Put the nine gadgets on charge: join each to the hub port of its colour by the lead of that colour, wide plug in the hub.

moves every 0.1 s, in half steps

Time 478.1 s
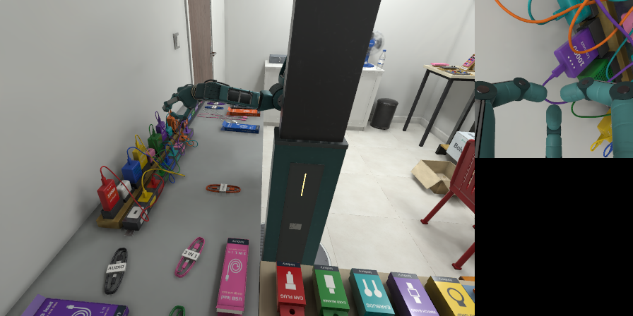C531 R429595500420559508520540410019t500482637i515509637m484509636e544573487

hold
hold
R528496496
R562492492
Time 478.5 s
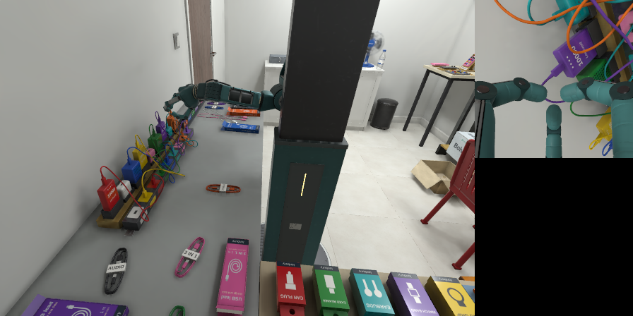C531 R432594499420560508520539410019t500482637i515509637m484509636e545574487

R599488488
R620482489
R630484495500500494500
R626488503501500484500
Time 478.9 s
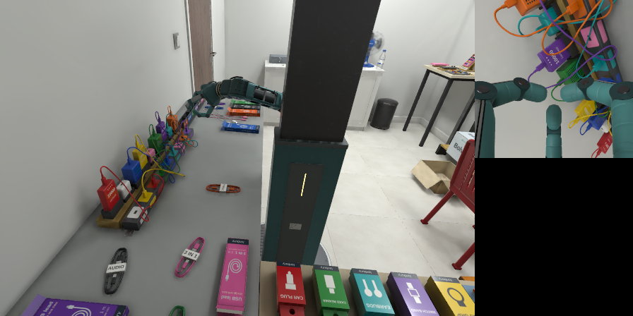C531 R456591498422562508521539410019t500482637i515509637m484509636e566577489

R608502526502502462500
R583516549505502442500
R546528567506494428500
R514534575503484420500
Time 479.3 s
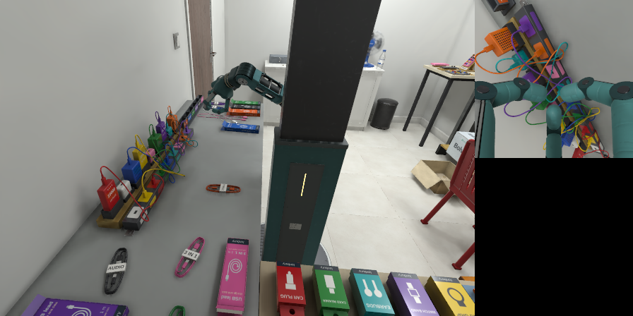C531 R472595508452587509537530412019t500482637i515509637m484509636e569577490

R495530580502472422500
R490524577498462428500
R494514562495460444500
R499508544494466462500
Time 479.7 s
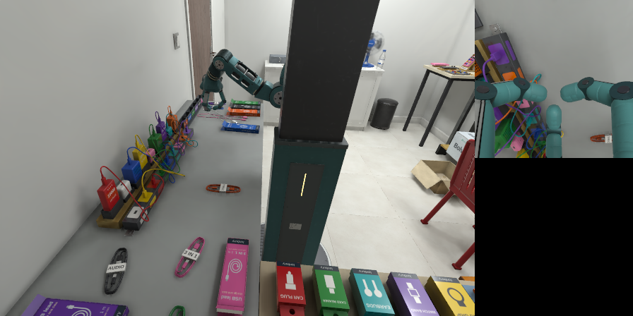C531 R471600522495600500566504425019t500482637i515509637m484509636e545574495

R501502524497480482500
R502500508
hold
R500500498502500500500
